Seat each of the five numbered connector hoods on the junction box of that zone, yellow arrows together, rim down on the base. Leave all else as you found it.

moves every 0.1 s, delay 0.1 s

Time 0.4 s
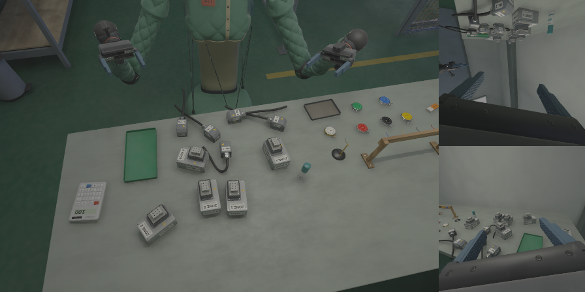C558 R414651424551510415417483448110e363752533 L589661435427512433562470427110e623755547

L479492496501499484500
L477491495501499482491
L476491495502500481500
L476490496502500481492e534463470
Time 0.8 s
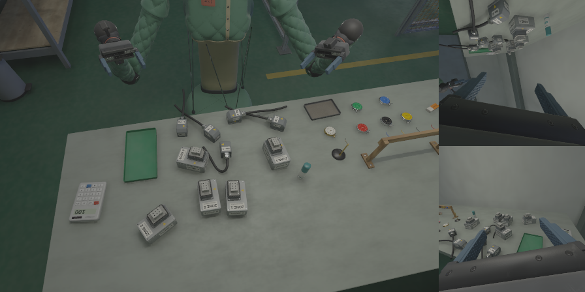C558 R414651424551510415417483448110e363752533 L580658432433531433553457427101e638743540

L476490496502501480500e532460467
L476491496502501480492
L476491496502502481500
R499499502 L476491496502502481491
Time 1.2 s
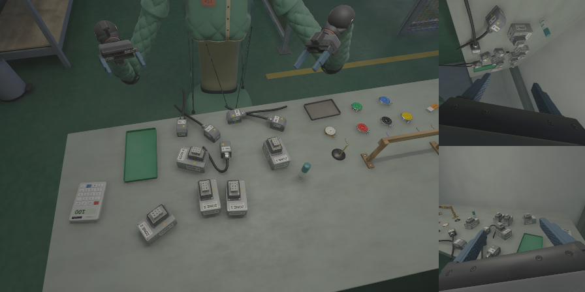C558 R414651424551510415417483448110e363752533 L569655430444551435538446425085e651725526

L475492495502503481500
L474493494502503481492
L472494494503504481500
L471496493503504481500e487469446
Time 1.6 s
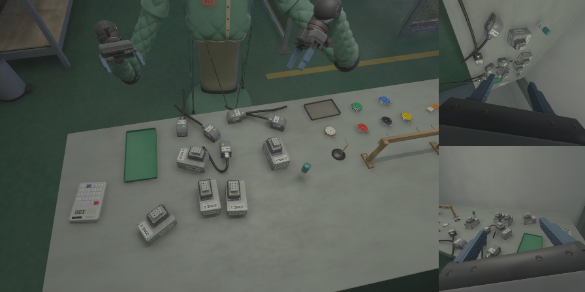C558 R414651424551510415416483448110e363752533 L559653427458567439519441422068e655706507

L469498493503504482500
L466500492503505482500
L465502491503506482500
L463504490503506481500e477467453
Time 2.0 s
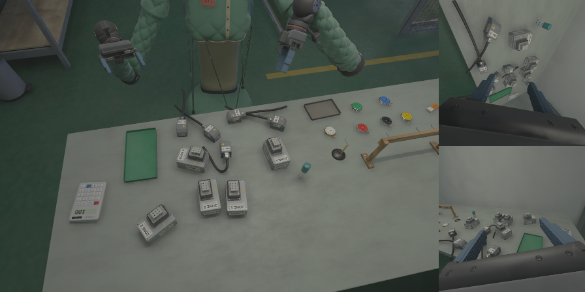C558 R414652424551510415416483448110e363752533 L545654423474579445497442419068e646696485

L461507489503506482500e476463456
L459509487503507482500e469473457
L455513486503508483500e467473459
L454515485503508483500e472457462
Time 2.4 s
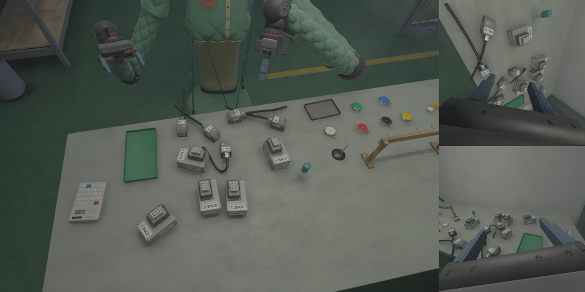C558 R414652424551510415416483448110e363752533 L528658417490586450475449417068e634682467

R500498501 L454517484503508484500e475445465
L455518484504508485500e475443468
L455521485504508486500e470443470
L456522485504508486500e466444472
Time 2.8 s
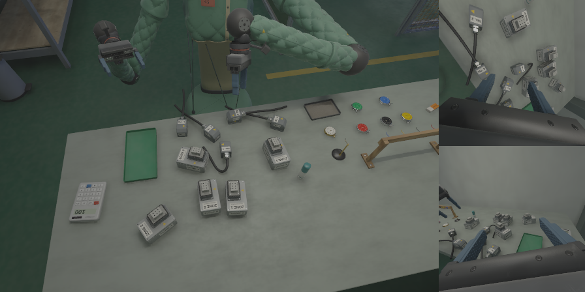C558 R414651424551510415416483448110e363752533 L508667410507589455455463419068e622657452

L458526486505508486500e460444474
Re502500498 L460529486506507486500e454446476
L464533488507507486500e450449479
L470537490507506486500e451467482
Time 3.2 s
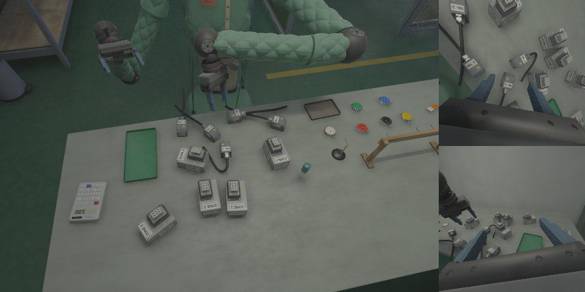C558 R414652424551510415416483448110e363752533 L491680403522589461440481422068e604634442

L480535493507505488500e458490486
L488532497506504491500e467494490
L494526499505503494500e477490494
L498517501503501496500
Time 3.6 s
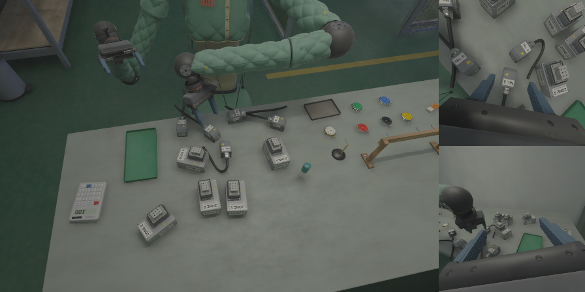C558 R414651424551510415417483448110e363752533 L485694401534588468434498425068e590627438

L500510502502500498500
R501498501
hold
hold
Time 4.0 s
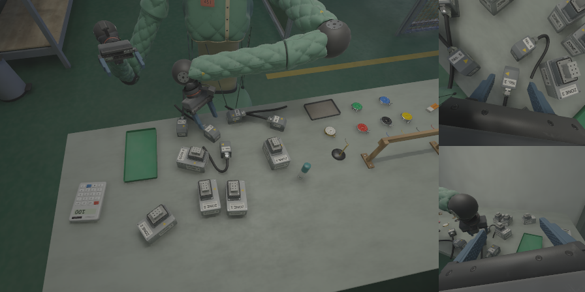C558 R414652424551510415416483448110e363752533 L485697401535588469434500425068e588628437

L500499501
hold
hold
L502498502
hold
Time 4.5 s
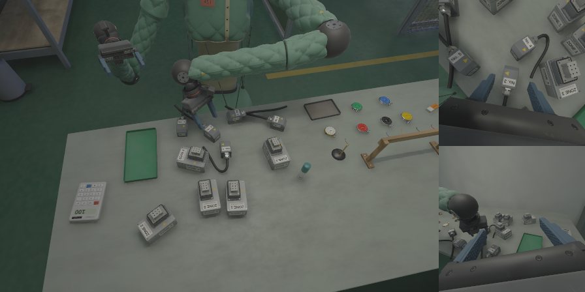C558 R414652424551510415417483448110e363752533 L485697401535588469434500425068e588628437

hold
L500498501
hold
L502500500
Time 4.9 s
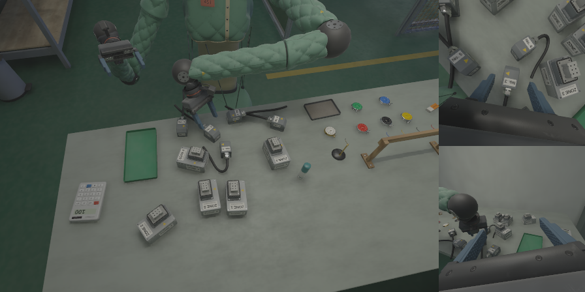C558 R414652424551510415417483448110e363752533 L485697401535588469434500425068e588628437

L506506497
L509513494
L511522493
L510527494e501517499
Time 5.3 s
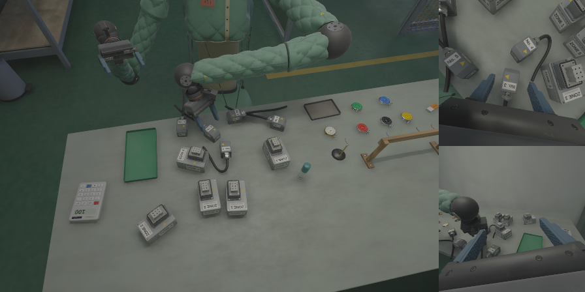C558 R414651424551510415417483448110e363752533 L488703399535588469434500425068e591631438

Re501500500 L505526497e498514499
L501522501
L500516502
L501508501500501500460
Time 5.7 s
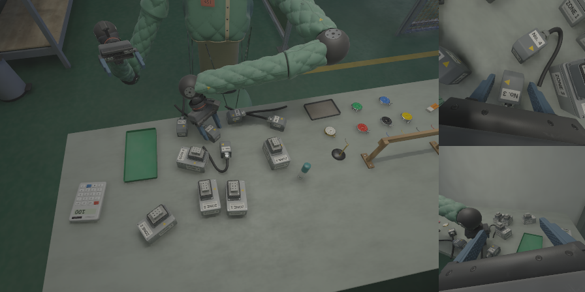C558 R414652424551510415416483448110e363752533 L489713398536588469434500425068e590636437

L501504501500501500460
L501501501500500500460
L501500501500500500460
L501499501500500500490
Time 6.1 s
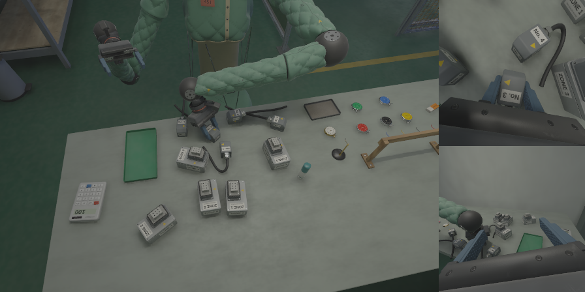C558 R414652424551510415417483448110e363752533 L489714398535588469434501425042e590637437

L501499501500500500490
L501499501500500500490
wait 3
L501496501498500499500
L501493502496500497500
L500490502496504496500
L501489503496508496500
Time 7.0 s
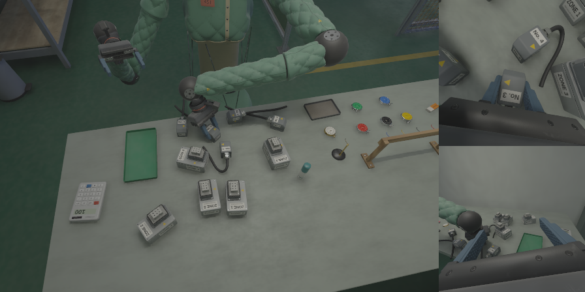C558 R414652424551510415417483448110e363752533 L489713398538586466433500426042e589635437

L504492503497513498500
L505496504499517499500e513492504
L506498504500519500500e514493505
L505497504500519500500e518494506
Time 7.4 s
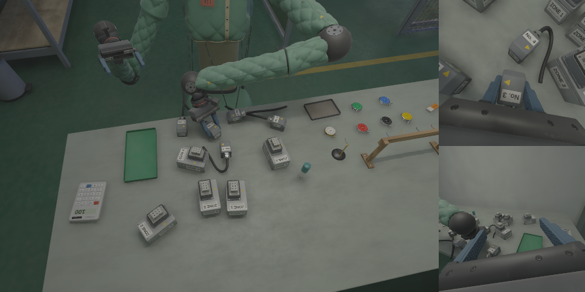C558 R414651424551510415417483448110e363752533 L490711399532584456419500441042e594631439

L504495503501519500500e518496506
L503491503501520500500e518494507
L502482502501520500500
L501474502502520500500
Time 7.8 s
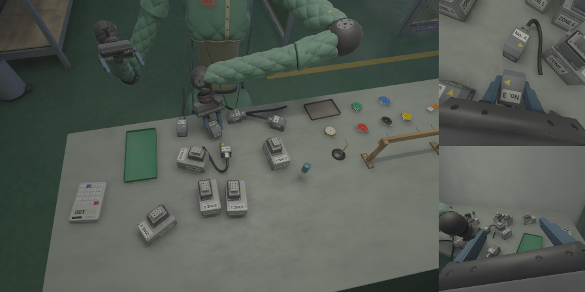C558 R414652424551510415417483448110e363752533 L491709400519584449406501466042e603627442

L500467500503520500500
L500466501503520500500e520482511
L500465500503520501500e517484511
L499466500503520501500e517486511
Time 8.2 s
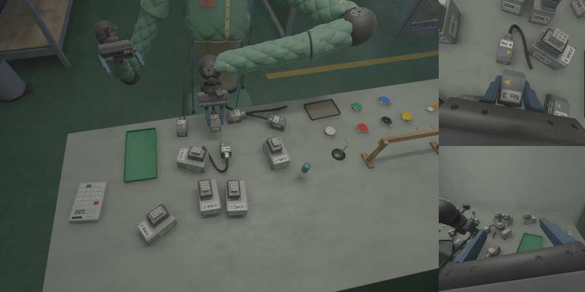C558 R414651424551510415417483448110e363752533 L491696400504586449400502495042e612619447

L499468500503520500500
L499469500502519500500
L498473497502520501500
L497480494501520501500
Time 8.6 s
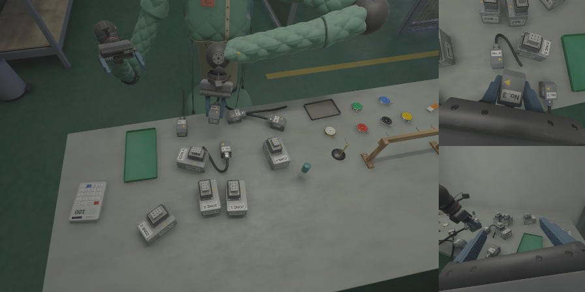C558 R414652424551510415417483448110e363752533 L490683399489588453403501524042e619614452

L495486492501520500500e506501503
L494490490501520500500e503502501
L493493488500520500500e501506499
L493495487500520501500e498510497
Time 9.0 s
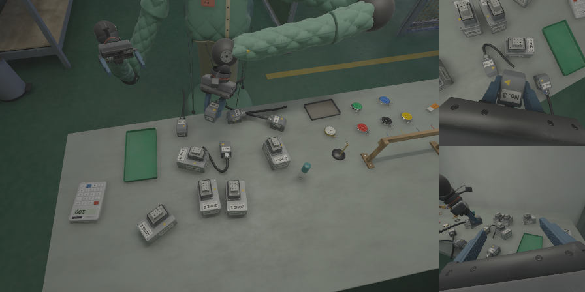C558 R414652424551510415417483448110e363752533 L488678395476589460414500552042e621614453

L492497487500520500500
L492498486500520500500
L492499486500520500500
L492498486500520501500
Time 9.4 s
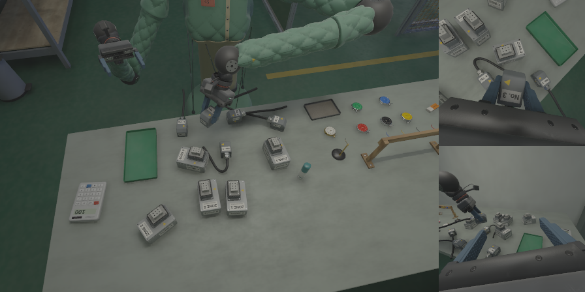C558 R414652424551510415417483448110e363752533 L484678389465589469433500575042e620619452

L492498487499519501500
L492498487499520500500e487513491
L492498487500520500500
L492498487500520500500
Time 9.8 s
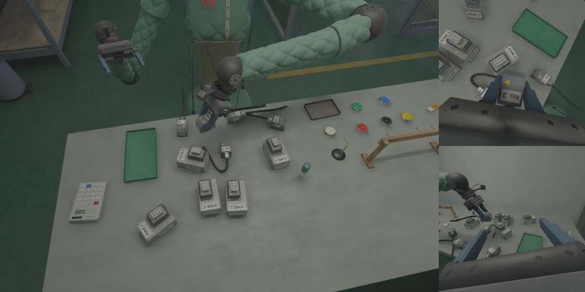C558 R414652424551510415417483448110e363752533 L480678383458588480458500591042e616624449

L493498487500520500500
L493498487499519500500
L493498487499519500500e478516488
L493498487500520500500e476515488
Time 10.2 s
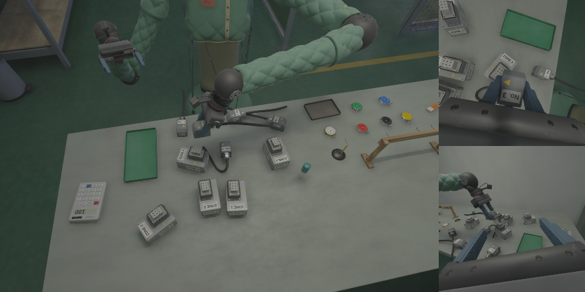C558 R414652424551510415416483448110e363752533 L477678377454588493485500599042e610630445

L493500488500520500500e474514488
L494504488500518500500e474514489
L495509490499515500500
L496512492499513500500
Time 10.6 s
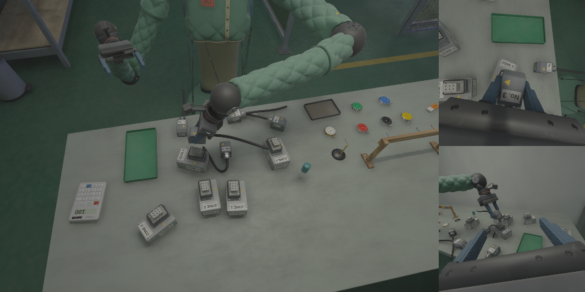C558 R414652424551510415416483448110e363752532 L473680371453588506513500599042e601634441

L498514495499508500500
L500512499500503500500
L501506501500501500500
hold
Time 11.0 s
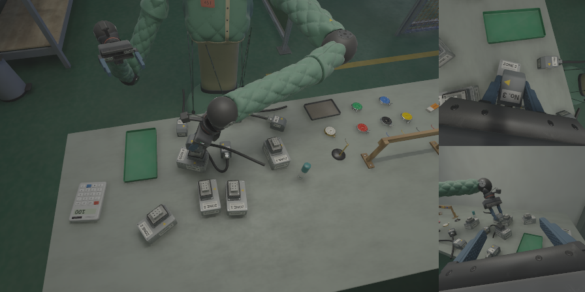C558 R414652424551510415417483448110e363752532 L472686369454588511523500597042e599639440

hold
hold
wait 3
L502497501
hold
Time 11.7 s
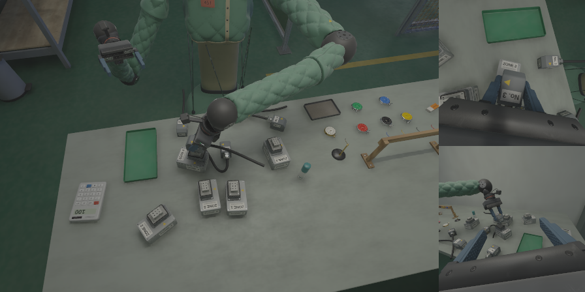C558 R414652424551510415417483448110e363752532 L472686369454588511523500597042e599639440

hold
hold
L500503501
L500509501
L501511501
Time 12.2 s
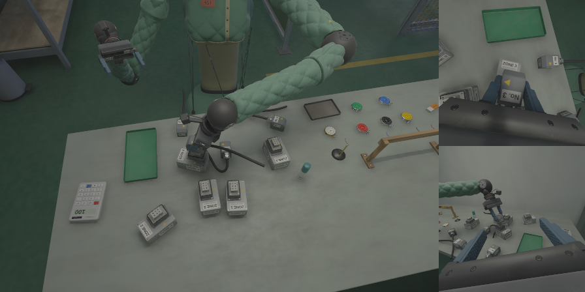C558 R414652424551510415417483448110e363752532 L472688369454588511523500597042e598640440

L502508501e493506497
L501506501e494504498
L501505501
L501506501
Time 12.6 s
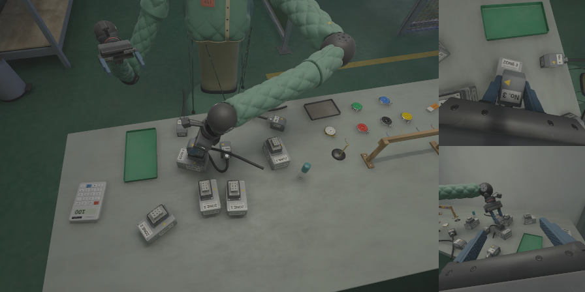C558 R414652424551510415417483448110e363752533 L472692369454588511523500597042e598641440

L501506501
L502507501
L502508501
L502510501
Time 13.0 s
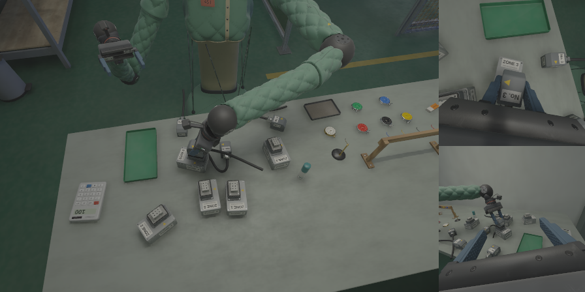C558 R414651424551510415416483448110e363752533 L472694369454588511523500597042e599643440

L501510501
L501512501
L501514501
L502514501
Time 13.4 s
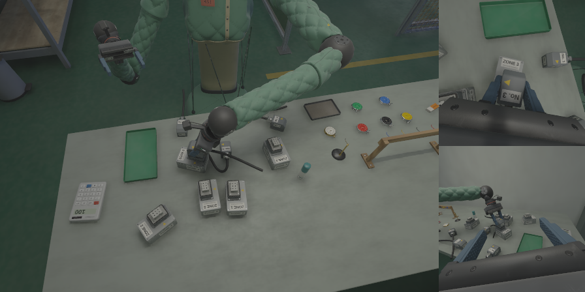C558 R414651424551510415417483448110e363752533 L472695369453588510523501597042e598644440

L502514501
hold
R501498501
L501510501500501499516
L501505501
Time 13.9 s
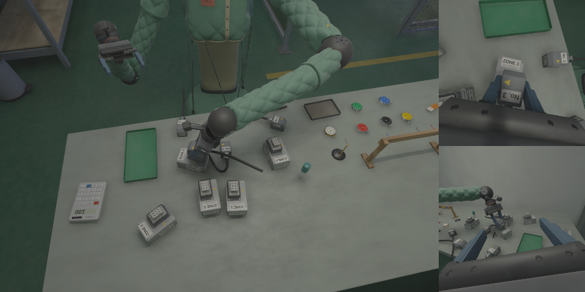C558 R414652424551510415417483448110e363752533 L472695369454588511523500597042e598644440

L501499501
L502498501e495498498
hold
hold
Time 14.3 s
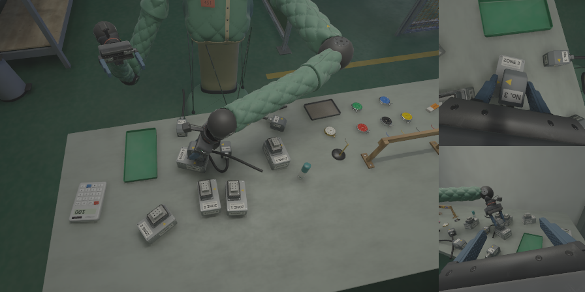C558 R414652424551510415417483448110e363752532 L473696369454588511524500597058e598643440

hold
hold
hold
hold
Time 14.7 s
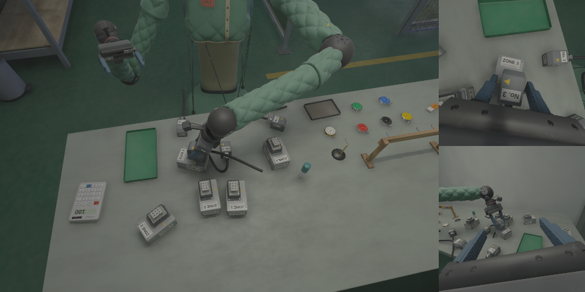C558 R414651424551510415417483448110e363752533 L473695369455588511524500597058e598643440

hold
L500490501
L501482502
L503471504499499500500
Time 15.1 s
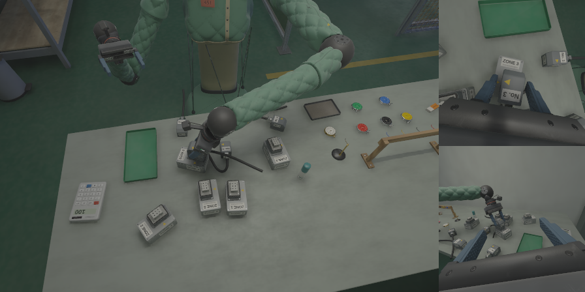C558 R414651424551510415417483448110e363752533 L472692369454588511524500597058e598641440

L507465509499497499500e505484502
L515468521498494498500e518480507
L525477533497491496500e532479514
L531489540496489496500e539486518
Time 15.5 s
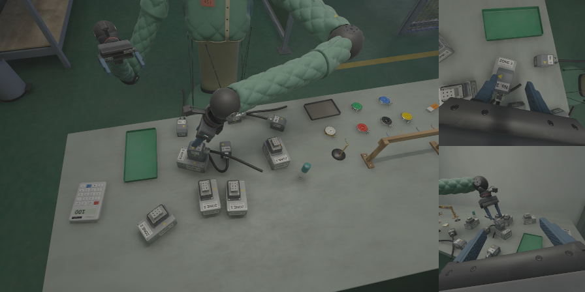C558 R414652424551510415417483448110e363752533 L478681377457590505516502599058e608632444

L531495541496489497500e539489520
L531498542497489498500e539490522
L531499544498490499500e538494523
L530499544499491501500e537499524
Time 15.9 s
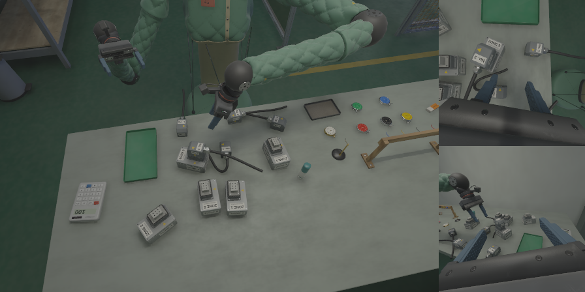C558 R414651424551510415417483448110e363752533 L491679394460591493500508600058e626627454

L530500544500492502500e538503526
L530502544502492503500e537507527
L529505543503492504500e537508529
L524515537503493505500
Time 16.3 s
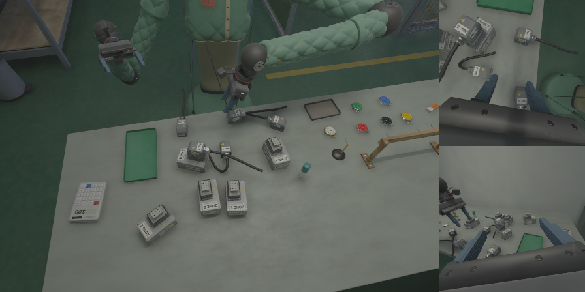C558 R414651424551510415417483448110e363752533 L503681412457590489487506599058e643627467

L520525530503493505500
L512528520503494505500
L506526510503496504500
L502522505502497502500
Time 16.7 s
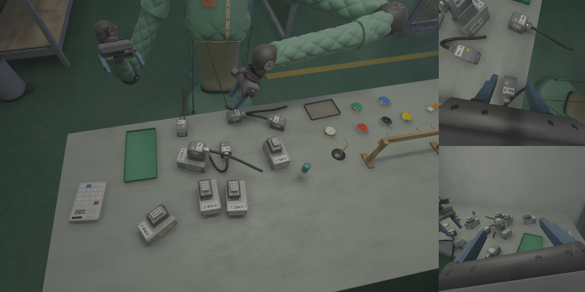C558 R414651424551510415417483448110e363752533 L508692421452587488478501598058e651635474

L501515502501498501500e499507499
L500506501
L500500501
hold
